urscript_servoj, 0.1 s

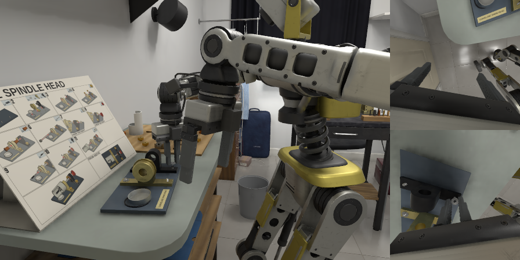R joints 73 21 -82 101 -105 95 149, 403 -36 912, 0 0 -100, -95 -32 0, 17. L joints 83 81 -70 128 -89 95 3, 353 320 1030, 15 0 -99, -68 -73 -10, 110. Torso joints 428. Base. Camera 427 793 1229, -11 -96 -26, -99 12 -2
servoj([1.2796, 0.3727, -1.4308, 1.7610, -1.8355, 1.6551, 2.6011]) # right
rq_move(215) # right
servoj([1.4448, 1.4169, -1.2216, 2.2305, -1.5582, 1.6553, 0.0536]) # left
rq_move(0) # left
set_torso([0.428])
set_base([0.000, 0.000, 0.0000])

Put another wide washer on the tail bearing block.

servoj([1.2756, 0.3726, -1.4340, 1.7592, -1.8402, 1.6509, 2.6000]) # right
rq_move(224) # right
set_base([0.000, 0.000, 0.0002])
